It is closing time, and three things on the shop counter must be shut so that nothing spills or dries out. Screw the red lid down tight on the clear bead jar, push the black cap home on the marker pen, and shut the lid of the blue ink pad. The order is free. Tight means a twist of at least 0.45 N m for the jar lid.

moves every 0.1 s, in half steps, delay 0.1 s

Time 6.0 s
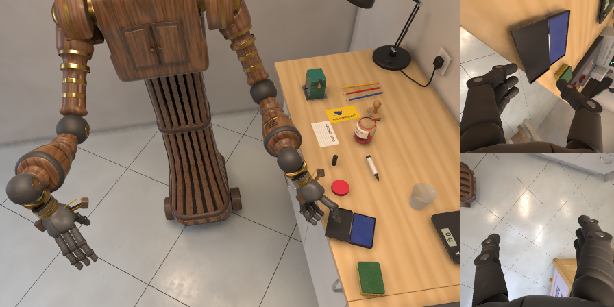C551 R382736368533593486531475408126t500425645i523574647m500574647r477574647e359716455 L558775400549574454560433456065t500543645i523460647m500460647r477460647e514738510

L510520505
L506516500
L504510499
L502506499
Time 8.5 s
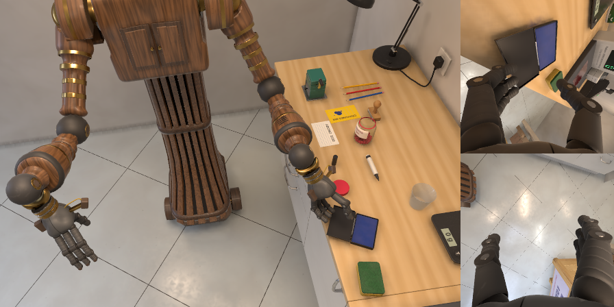C551 R382736368533593486531475408126t500425645i523574647m500574647r477574647e359716455 L567770399549574454560433456066t500543645i523459647m500459647r477460647e521735510

L521474493
R500500500 L525478492
L529482491
L534482489
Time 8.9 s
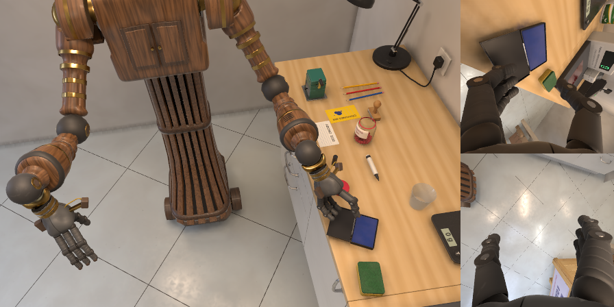C551 R382736368533593486531475408126t500425645i523574647m500574647r477574647e359716455 L571764398549574454560433456066t500543645i523459647m500459647r477460647e525732508

L538486488
L539490490
L538494488
L540498487
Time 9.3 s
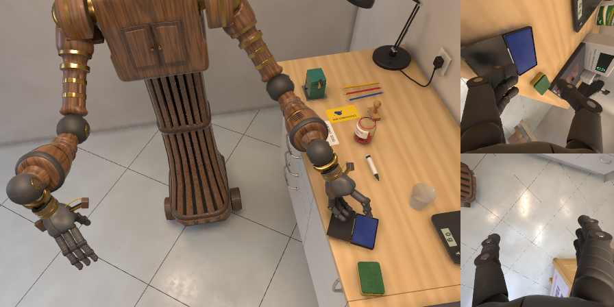C551 R382736368533593486531475408126t500425645i523574647m500574647r477574647e359716455 L580762395549574454560433456066t500543645i523459647m500459647r477460647e529728504

L542502487
L542506487
L546516487
L548524485
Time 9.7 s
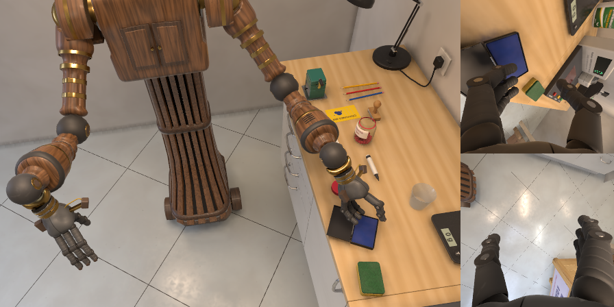C551 R382736368533593486531475408126t500425645i523574647m500574647r477574647e359716455 L589762392549574454560433456066t500543645i523459647m500459647r477460647e532724499

L540532487
L529534491
L519532494
L513528496
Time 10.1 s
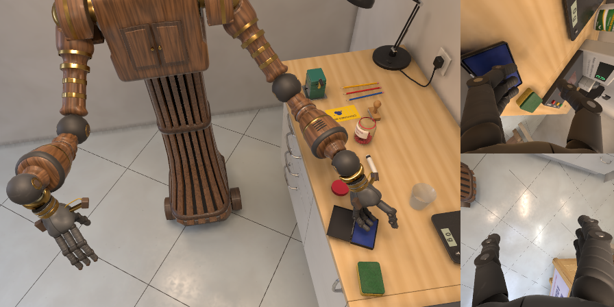C551 R382736368533593486531475408126t500425645i523574647m500574647r477574647e359716455 L598769389549574454560433456066t500543645i523459647m500459647r477460647e532719493

L508524498
L504520501
L503518501
L500516500
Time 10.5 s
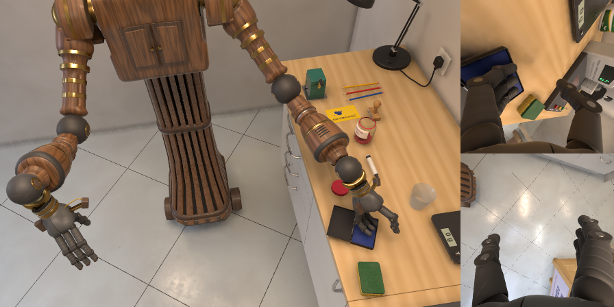C551 R382736368533593486531475408126t500425645i523574647m500574647r477574647e359716455 L600775389549574454560433456066t500543645i523459647m500459647r477460647e532718490

L500514500i500499500
L501516502
L501518502i500494500
L502520499
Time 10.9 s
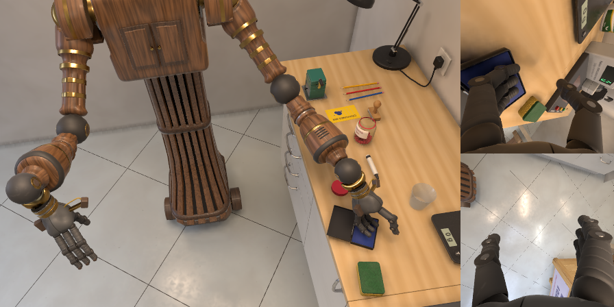C551 R382736368533593485531475408126t500425645i523574647m500574647r477574647e359716455 L600777389549574454559433456065t500543645i523464646m500460646r477460647e531717489

Li500491501r500499500
L503518501i500489501m500496501
Li500488502r500498500
Li500487502m500495501
Li500486502r500497500
Li500485501m500494500
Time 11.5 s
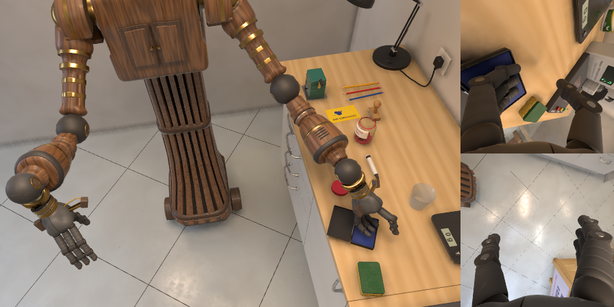C551 R382736368533593485531475408126t500425645i523574647m500574647r477574647e359716455 L600777388549574455559433455064t500543645i523465646m500461647r477460646e531717488

Li500484501
L501512502i500483501
L501504502i500482501m500494500
L501490502i500481501
L497474503i500482500r500501500
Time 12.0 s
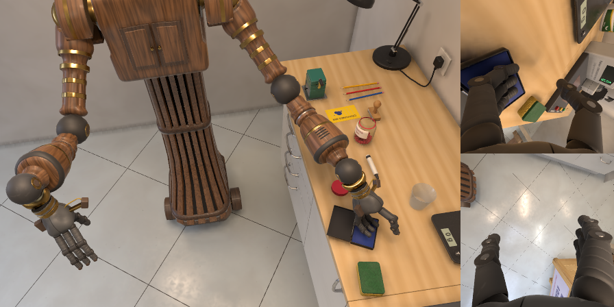C551 R382736368533593486531475408126t500425645i523574647m500574647r477574647e359716455 L600776388549574455559433455068t500543645i523461647m500457646r477458647e531717489

L480462504500496500500m500502500
L459456505500492500500i500504499m500503500
L431468507500486500500i500511500
L412482507500484500500i500512500m500502500
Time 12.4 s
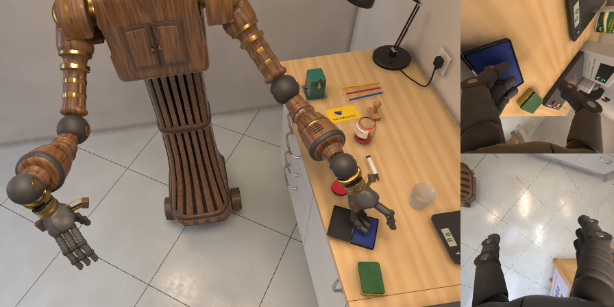C551 R382736368533593486531475408126t500425645i523574647m500574647r477574647e359716455 L594768389551574457561433458068t500543645i523449647m500457646r477459647e531720492

L403494512500486500500
L405502518500488500500
L407514525
L414518532500498500500i500501500
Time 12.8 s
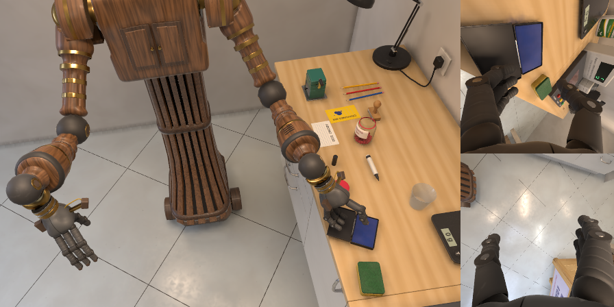C551 R382736368533593486531475408126t500425645i523574647m500574647r477574647e359716455 L573767392555574462565433464067t500543645i523458647m500458646r477459647e521729497

L429518529
L450512520
L474508510
hold
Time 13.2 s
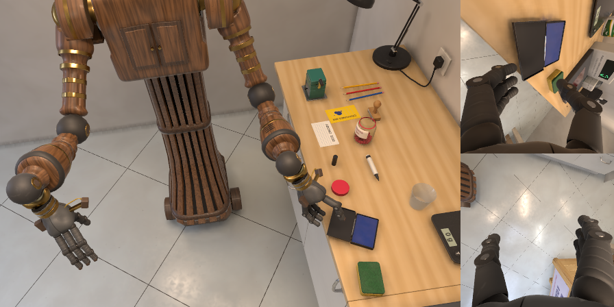C551 R382736368533593486531475408126t500425645i523574647m500574647r477574647e359716455 L559771398555574462565433464067t500543645i523459647m500458646r477459647e512736503

hold
L502498499
hold
hold
